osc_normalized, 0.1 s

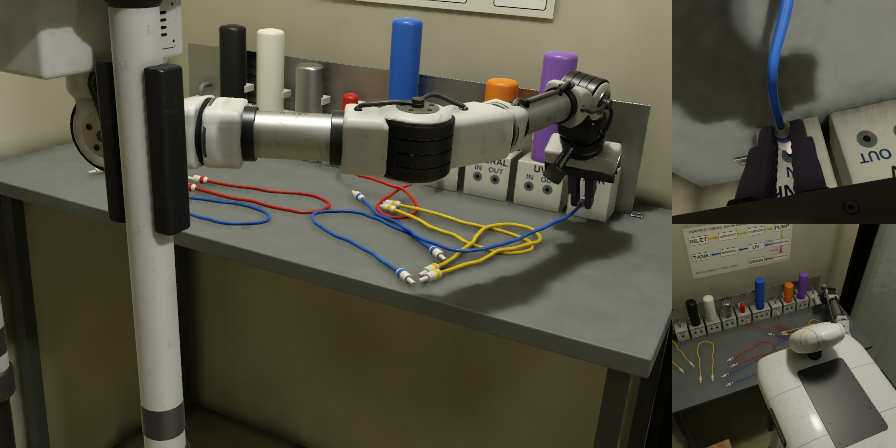R 850 -439 50, 49 0 -87, -1 100 0, 12. Base. Camera -470 -717 479, 81 46 -36, 51 -86 4

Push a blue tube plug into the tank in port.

[0.012, -0.002, 0.000, 0.000, 0.000, 0.000, 0.99, 0.000, 0.000, 0.000]
